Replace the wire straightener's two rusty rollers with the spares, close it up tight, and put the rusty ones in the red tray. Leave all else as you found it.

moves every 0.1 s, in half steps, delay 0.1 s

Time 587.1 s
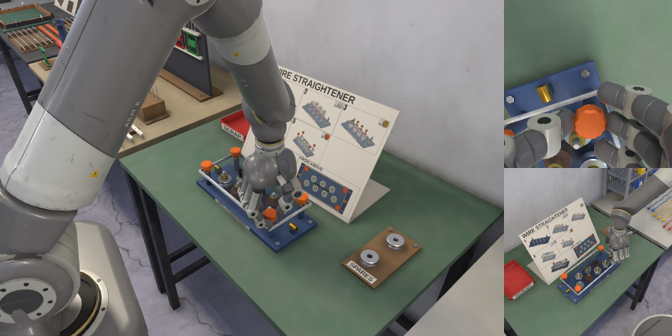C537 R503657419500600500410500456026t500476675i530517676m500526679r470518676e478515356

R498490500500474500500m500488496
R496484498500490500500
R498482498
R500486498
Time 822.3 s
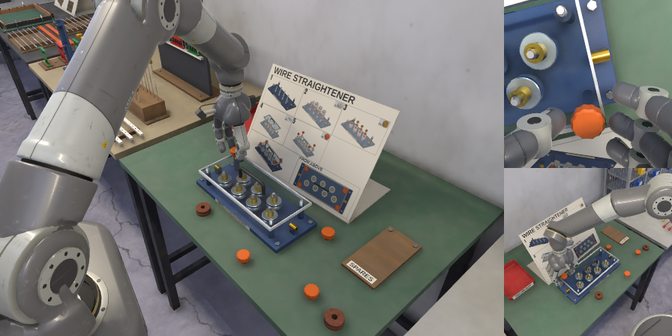C537 R480658487500600500443500582040t500467675i530530678m500530678r470530678e456538405

R500500500500392500500
R500500498500394500500
R500500498500396500500
R500500500500396500500
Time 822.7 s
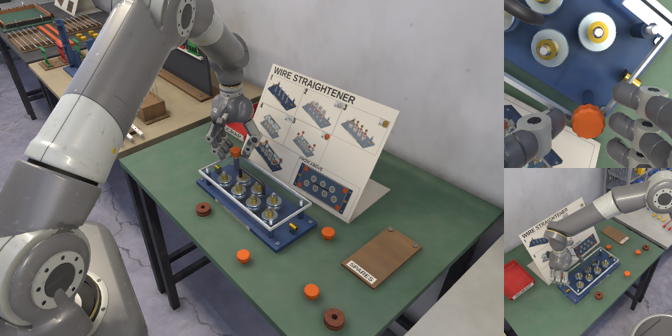C537 R480658487500600500401500513040t500467675i530530678m500530678r470530678e463539403

R500500500500396500500
R500500500500398500500
R500498500500400500500
R500498500500428500500
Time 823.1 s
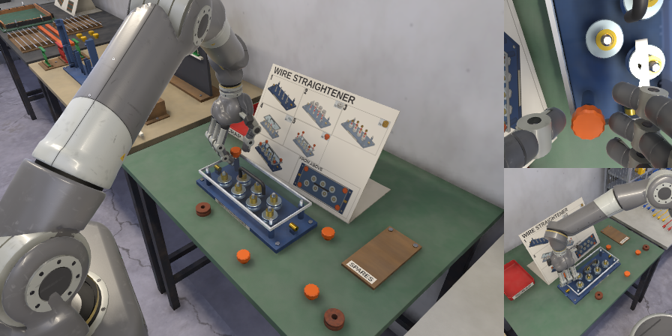C537 R480658487500600500421500439040t500467675i530530678m500530678r470530678e469541401

R500500500500468500500
hold
hold
Ri500499500r500499500
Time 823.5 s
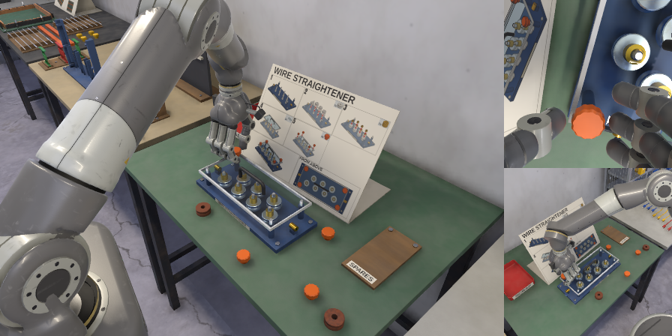C537 R480658487500600500438500422040t500467675i530530678m500530678r470530678e470542400

Rt500508500i500491500m500491500r500491500
Rt500511500i500488500m500489500r500488500
Rt500511500i500494500m500490500r500494500
Rt500504500i500494500m500501500r500495500
Rt500502499i500499500m500497499r500500499
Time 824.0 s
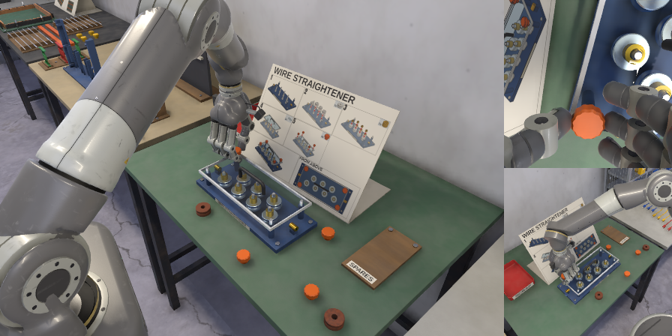C537 R480658487500600500438500422027t500474676i530521678m500525679r470521678e469541400

Rt500507497i500497499m500493498r500497499
Rt500512495i500495498m500490497r500495498
Rt500513495r500495498
R500500500500520500500t500513495i500495498m500489497r500494498
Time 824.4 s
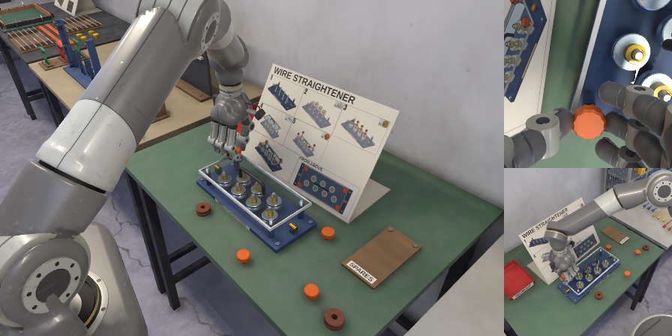C537 R480658487500600500437500422026t500475675i530516677m500525678r470517676e470542400

R500500498500550500500t500513496
R500498498500576500500t500512496m500488497r500498500
R498500498500594500500
R498500498500606500500
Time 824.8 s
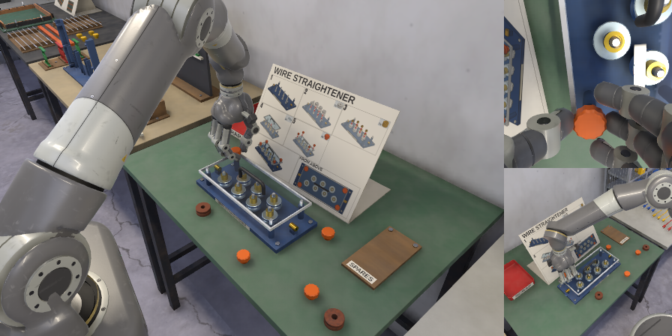C537 R480658487500600500407500464026t500476675i530514676m500525679r470514676e466541402

R498500498500608500500
R498500500500608500500
R498500500500608500500
R498500500500606500500
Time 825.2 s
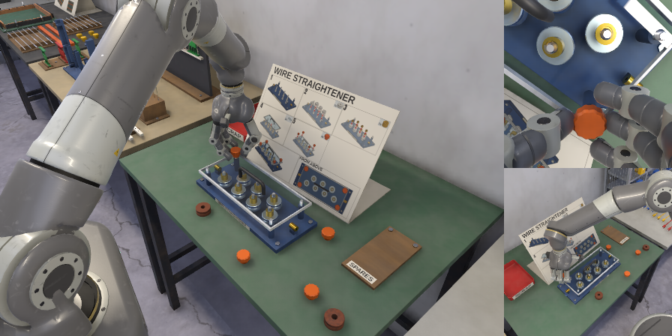C537 R480658487499600500411500545026t500476675i530514676m500525679r470514676e461539404

R498500500500606500500
R498500502500606498500
R498500502500606498500
R498498502500606500500
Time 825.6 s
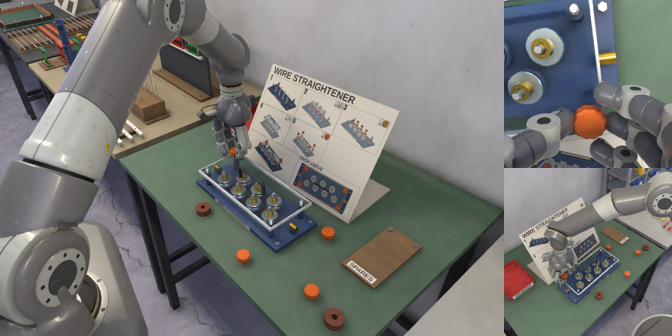C537 R480658486500600500471500596026t500476675i530514676m500525679r470514676e454538406

R500500502500608500500
R500500502500612500500
R500498502500612500500
R500500504500612500500
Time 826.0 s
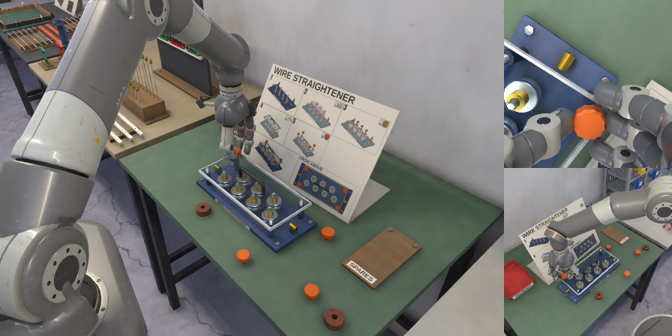C537 R480658486499600500553500585026t500476675i530514676m500525679r470514676e448538408

R502500504500612498500
R502498502498612498500e457512516
R502500502500610500500
R502500502500612500500
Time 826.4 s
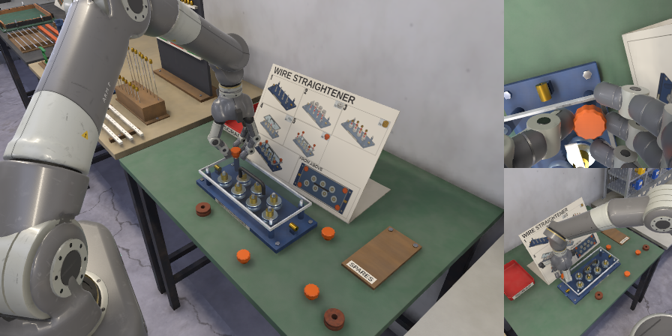C537 R480658487500600500599500516026t500476675i530514676m500525679r470514676e439540411

R504498502500612500500t500512496i500499500m500487496r500499500
R504500500500612500500
R504500500500612500500
R504500500500612500500
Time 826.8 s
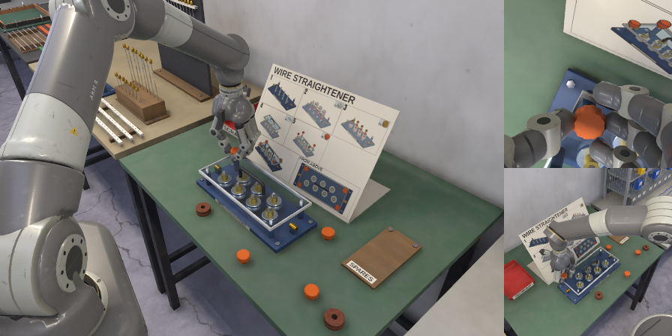C537 R480658487499600500576501435026t500476675i530513676m500525678r470513676e432543414

R504500500500612498500
R502500498500612498500
R502500498500610500500
R502500498500610500500e463530516
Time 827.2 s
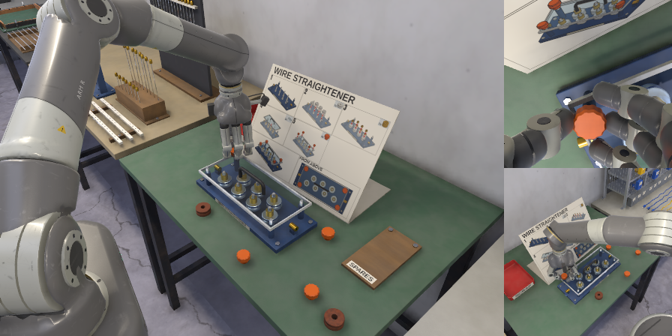C537 R480658487500600500502500400026t500476675i530513676m500525679r470513676e424548417

R502500498500612500500
R502498498500612500500
R502500496500612500500
R500500498500602500500
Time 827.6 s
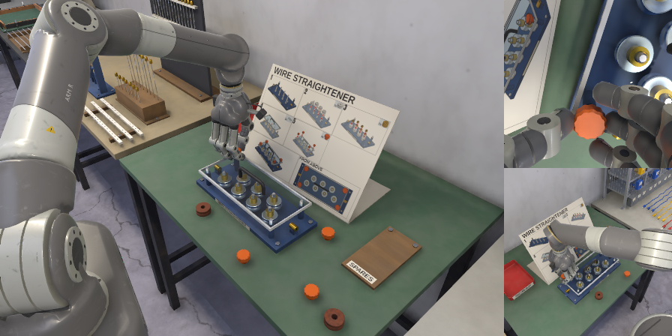C537 R481658487500600500425500433026t500476675i530513676m500526679r470513676e416555420

R496498500500560500500
R500500498500520500500
R500500496
hold
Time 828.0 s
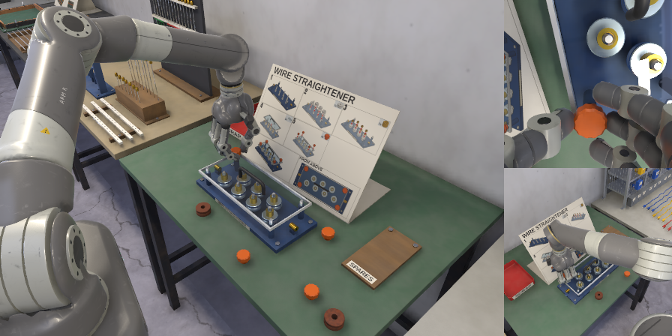C537 R480658487500600500410500456026t500476675i530513676m500526679r470513676e414557420

R500500500500500500500
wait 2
Rm500485496
Rt500510497m500488497
Rt500504499m500495499
Rt500499500i500501500m500501500r500501500
Rt500498500i500502500m500502500r500502500
